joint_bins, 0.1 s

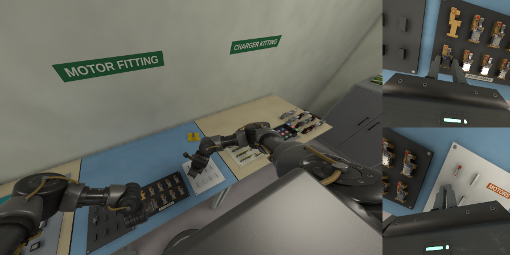R joints 52 36 -92 97 -50 -35 96, 448 -200 23, 19 15 -97, 63 -78 0, 5. L joints 66 8 -127 104 -57 -49 5, 376 105 21, 30 0 -95, 0 -100 0, 28. Torso joints 904. Base. Camera 123 -36 796, 63 -31 -71, -44 -90 0

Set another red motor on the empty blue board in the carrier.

128 128 128 128 128 128 128 14 129 128 129 130 125 128 131 65 128 128 128 128
